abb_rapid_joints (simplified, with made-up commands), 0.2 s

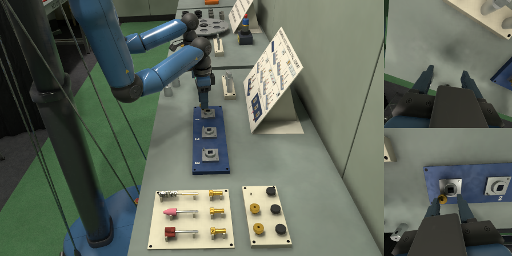R joints -28 4 98 0 -102 35, 416 -36 72, 1 0 -100, -13 -99 0, 44. L joints 0 1 105 0 -106 0, 439 216 89, 0 0 -100, 0 -100 0, 69. Torso joints 809. Base. Camera 131 -1085 707, 18 80 -57, 97 -25 -5
T_ROB_R: MoveAbsJ [-28.2,3.8,98.5,-0.2,-102.1,35.4], v10, fine, tool0;
T_ROB_R: g_MoveTo 43.9;
T_ROB_L: MoveAbsJ [0.1,1.0,104.9,0.2,-105.7,0.0], v10, fine, tool0;
T_ROB_L: g_MoveTo 69.2;
Set_torso [809.0];
Set_base [0.0,0.0,0.0];

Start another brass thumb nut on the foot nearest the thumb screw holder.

T_ROB_R: MoveAbsJ [-22.4,1.0,103.2,-0.2,-104.1,30.0], v300, fine, tool0;
T_ROB_L: MoveAbsJ [0.1,1.0,105.0,0.2,-105.8,0.1], v10, fine, tool0;
Set_base [0.0,-0.1,0.0];
